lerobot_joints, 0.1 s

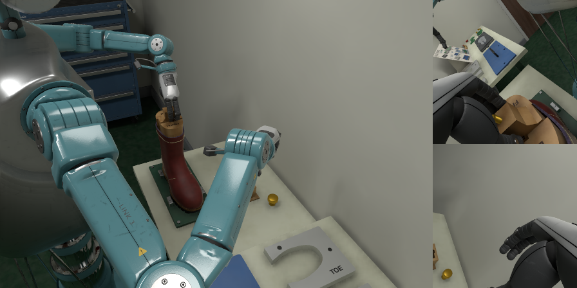R joints -6 64 13 130 64 -52 8, 431 -315 383, 28 13 -95, 86 40 31, 55, tips 16 12 124, 21 81 125, 5 82 125. L joints 68 40 -73 95 101 -69 -59, 423 109 288, 1 -1 -100, 27 96 -1, 25, tips 14 -24 124, 21 -64 125, 3 -64 124. Torso joints 379. Base. Camera -47 -741 924, 48 62 -62, 79 -61 1
{"right_j1.pos": -6.5, "right_j2.pos": 64.2, "right_j3.pos": 13.1, "right_j4.pos": 130.0, "right_j5.pos": 63.8, "right_j6.pos": -52.4, "right_j7.pos": 8.2, "right_grip.pos": 58, "right_thumb_x.pos": 15.6, "right_thumb_y.pos": 11.6, "right_thumb_z.pos": 124.3, "right_index_x.pos": 21.3, "right_index_y.pos": 81.3, "right_index_z.pos": 125.2, "right_middle_x.pos": 4.5, "right_middle_y.pos": 82.3, "right_middle_z.pos": 125.2, "left_j1.pos": 67.5, "left_j2.pos": 39.8, "left_j3.pos": -73.2, "left_j4.pos": 95.4, "left_j5.pos": 100.8, "left_j6.pos": -68.6, "left_j7.pos": -59.1, "left_grip.pos": 26, "left_thumb_x.pos": 14.2, "left_thumb_y.pos": -24.0, "left_thumb_z.pos": 124.4, "left_index_x.pos": 20.6, "left_index_y.pos": -63.6, "left_index_z.pos": 124.9, "left_middle_x.pos": 3.5, "left_middle_y.pos": -64.1, "left_middle_z.pos": 124.2, "t1.pos": 379.2, "forward.pos": 0.0, "left.pos": 0.0, "turn_left.pos": 0.0}

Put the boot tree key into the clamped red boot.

{"right_j1.pos": -5.5, "right_j2.pos": 64.4, "right_j3.pos": 12.2, "right_j4.pos": 129.5, "right_j5.pos": 63.9, "right_j6.pos": -52.3, "right_j7.pos": 8.3, "right_grip.pos": 58, "right_thumb_x.pos": 15.5, "right_thumb_y.pos": 11.7, "right_thumb_z.pos": 124.4, "right_index_x.pos": 21.3, "right_index_y.pos": 81.5, "right_index_z.pos": 125.2, "right_middle_x.pos": 4.5, "right_middle_y.pos": 83.0, "right_middle_z.pos": 125.4, "left_j1.pos": 65.9, "left_j2.pos": 39.1, "left_j3.pos": -74.0, "left_j4.pos": 93.7, "left_j5.pos": 99.9, "left_j6.pos": -67.8, "left_j7.pos": -60.7, "left_grip.pos": 11, "left_thumb_x.pos": 17.2, "left_thumb_y.pos": -52.4, "left_thumb_z.pos": 115.4, "left_index_x.pos": 20.2, "left_index_y.pos": -48.6, "left_index_z.pos": 120.2, "left_middle_x.pos": 4.4, "left_middle_y.pos": -56.6, "left_middle_z.pos": 122.0, "t1.pos": 378.3, "forward.pos": 0.0, "left.pos": -0.1, "turn_left.pos": 0.0}
